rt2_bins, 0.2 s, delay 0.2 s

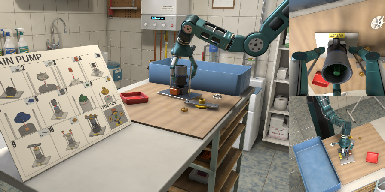R 551 166 101, 0 0 -100, -89 46 0, 73, tips 0 -45 153, 39 22 152, -39 23 153. Base. Camera -196 1160 371, 67 -68 -29, -71 -70 2

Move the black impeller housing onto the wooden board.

0 128 128 128 128 128 128 146 128 130 128 126 127 128 129 126 128 128 128 128
